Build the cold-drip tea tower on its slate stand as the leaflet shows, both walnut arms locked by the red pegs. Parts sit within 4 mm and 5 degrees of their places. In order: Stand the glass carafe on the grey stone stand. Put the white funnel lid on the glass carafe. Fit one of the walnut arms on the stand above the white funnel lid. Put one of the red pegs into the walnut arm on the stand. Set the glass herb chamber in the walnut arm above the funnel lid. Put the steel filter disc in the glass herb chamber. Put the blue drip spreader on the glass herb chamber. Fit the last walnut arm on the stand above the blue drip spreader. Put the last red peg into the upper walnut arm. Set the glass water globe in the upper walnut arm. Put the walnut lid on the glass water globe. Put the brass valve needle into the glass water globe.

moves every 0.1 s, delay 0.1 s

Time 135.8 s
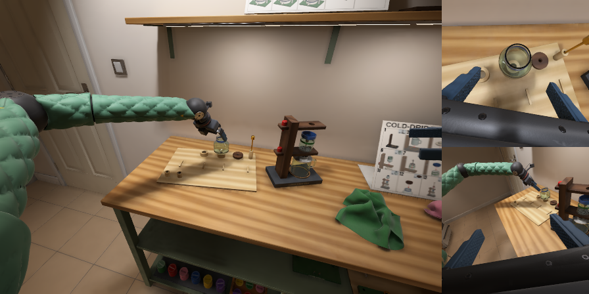C531 R600552337420528552556507582110e676627227 L493614458532582548583500444110e371547363

hold
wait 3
L501499499
hold
hold
L499498499
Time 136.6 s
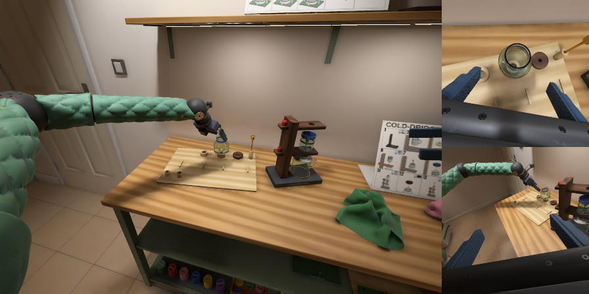C531 R600552337420528552556507582110e675627227 L493614458532582548583500444110e371547363

hold
L501503501
L504512506
L506520510
L508522513
L509523513
L509522513e522509513
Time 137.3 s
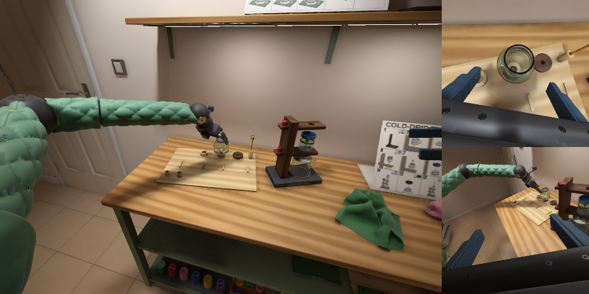C531 R600552337420528552556507582110e675627227 L496621462532582547583500444110e375550366

L509521512
L508520512
L507520512
L507515509
L504510506
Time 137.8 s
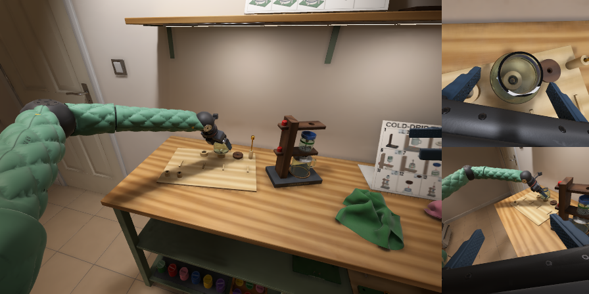C531 R600552337420528552556507582110e675627227 L500633469532582547583500444110e383554371

L502503502
hold
hold
L499499499500500499460
L499499499500500499460
